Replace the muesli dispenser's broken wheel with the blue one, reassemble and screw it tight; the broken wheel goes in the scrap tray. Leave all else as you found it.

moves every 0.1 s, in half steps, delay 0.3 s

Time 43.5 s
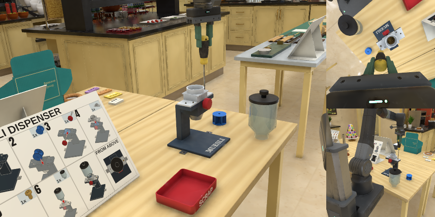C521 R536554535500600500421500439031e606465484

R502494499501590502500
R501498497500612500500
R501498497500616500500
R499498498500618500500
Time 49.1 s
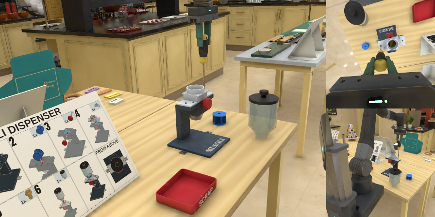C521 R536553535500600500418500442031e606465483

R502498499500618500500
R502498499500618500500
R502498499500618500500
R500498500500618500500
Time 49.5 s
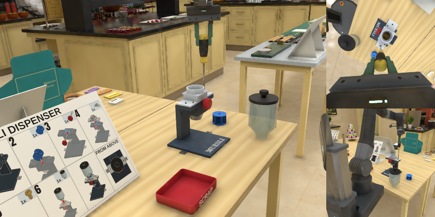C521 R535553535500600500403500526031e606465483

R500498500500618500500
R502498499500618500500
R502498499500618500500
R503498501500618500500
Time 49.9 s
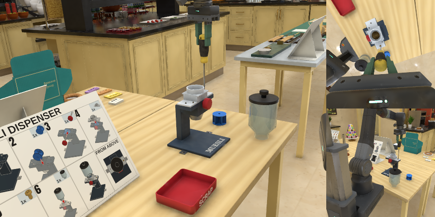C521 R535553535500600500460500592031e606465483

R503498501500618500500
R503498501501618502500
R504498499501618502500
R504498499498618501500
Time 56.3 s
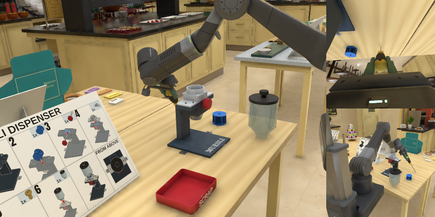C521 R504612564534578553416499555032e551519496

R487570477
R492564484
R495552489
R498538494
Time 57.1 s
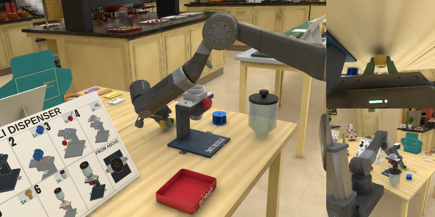C521 R498637555534578553416500555032e543537493

R503500501
hold
hold
hold
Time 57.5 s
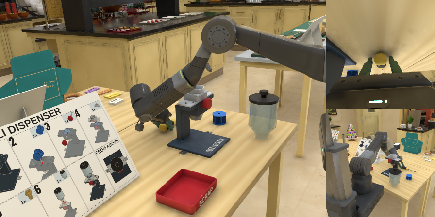C521 R498639555534578552416500555053e543537493

R502478499
R500456500498500501537
R492438503495500503500
R486428507493500505500
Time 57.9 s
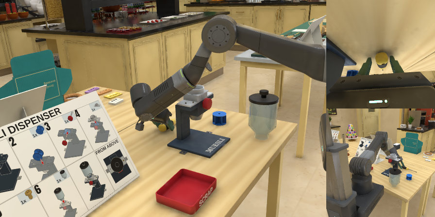C521 R498639555534578552416500555053e544536493

R480410509488502511500
R479392505483502514500
R491382497480502514500
R504382485480502514500
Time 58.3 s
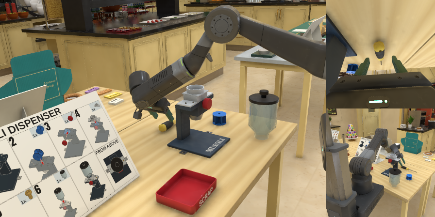C521 R496625556532581549416500555087e547526494

R522386473481502515500
R540392459480502514500
R555406446480504514500
R567424435480504514500
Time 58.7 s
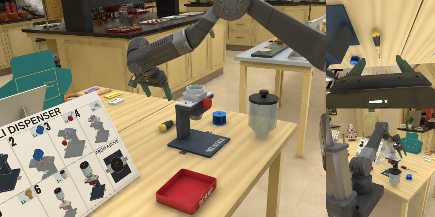C521 R494600555523591536417498556090e557506493

R577444425479502515500
R583462419477502513500
R581486420477502513500
R575508425477502513500
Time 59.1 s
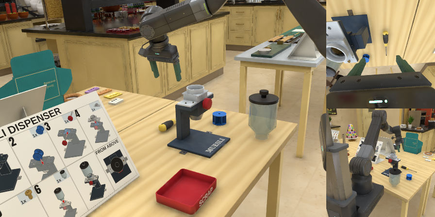C521 R507581542513597521419498558090e576484488

R555526443481502511500
R535536462486502507500
R516550482491500504500
R507556493497500502500
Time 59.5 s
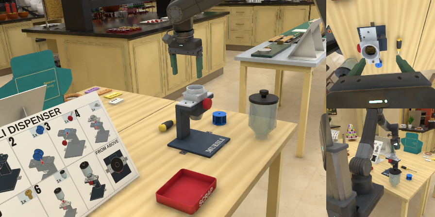C521 R523579526503600505419499559090e590472483

R503550498
R502536499500500500460
R502518499500500500460
R503504501500500500460
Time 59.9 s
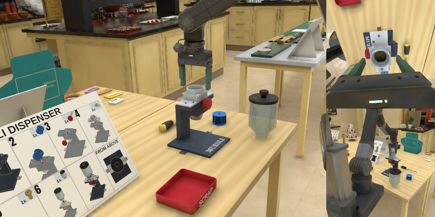C521 R526591522500600500420500560090e587474484

R503498501500500500460
R502498499500500500490
R502498499500500500490
R502498499500500500490
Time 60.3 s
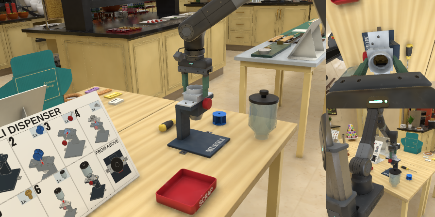C521 R526594522500600500420500560067e586475485

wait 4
R502480499
R502460499
R502450499
R497452495500502500500
R481462479500514500500
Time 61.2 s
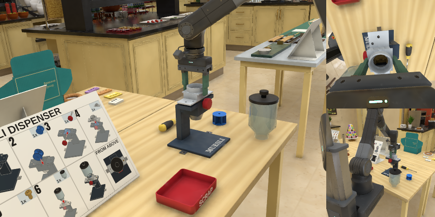C521 R526590522500600500420500560067e588474484

R463476460500528500500
R441482438500544500500
R428482426500560500500
R424488421500570500500
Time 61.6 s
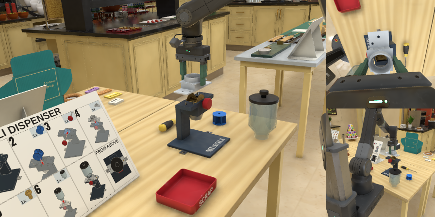C521 R522582518500600500427500568067e590472481

R425498425499576503500
R432522435499582503500
R440544447498582501500
R449572464498576501500
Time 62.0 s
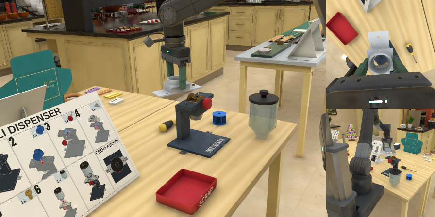C521 R505580502500600501469499595067e582476474

R459594479500570500500
R471612493501560502500
R479618502499548503500
R488620508499536503500
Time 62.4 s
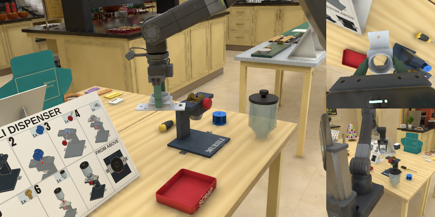C521 R493595493501600500527499596067e569487471

R492618510500530500500
R495608511500522500500
R498590511499514503500
R500562507
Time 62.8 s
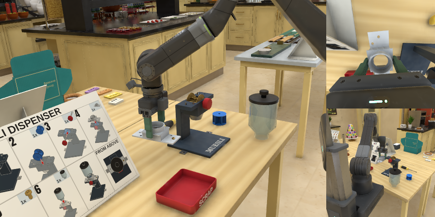C521 R489622494501600500554499584067e556502472

R502538503501502502523
R503518501
R503504501500500500500
R503498501
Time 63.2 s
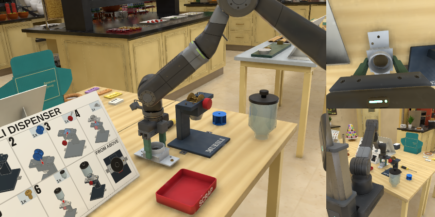C521 R489637495500600500560500580067e550512473

hold
hold
R503478501
R502452499
R505418494
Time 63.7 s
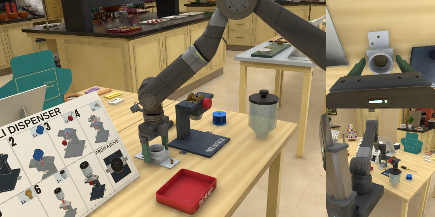C521 R489638495500600501560500580090e550512473

R513392487500500500469
R523380484
R534380486
R550386495
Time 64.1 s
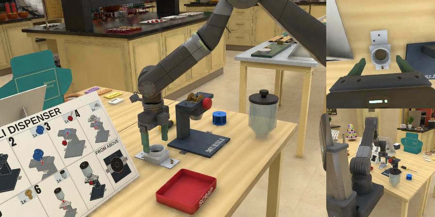C521 R490622494499600501560500580090e557501472

R565394507
R581410522
R592426536
R601448549
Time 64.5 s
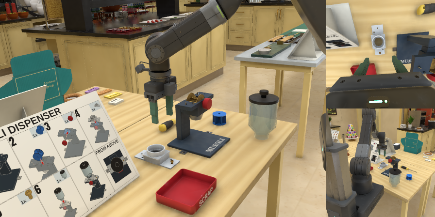C521 R500597492499600501560500580059e572483470

R605468559
R599492568
R588512568
R564532555
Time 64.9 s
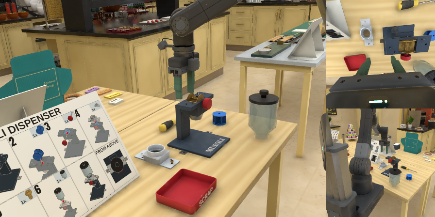C521 R521585503499600500560500580059e590471474

R541546535
R518558516
R506562505
R501552502
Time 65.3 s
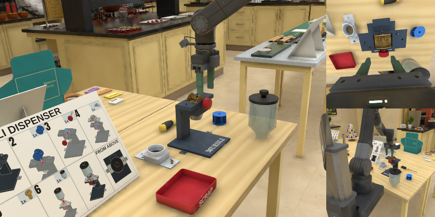C521 R535591514499600500560500580059e594469480

R502536499500500500460
R503518498500500500460
R502504499500500500460
hold
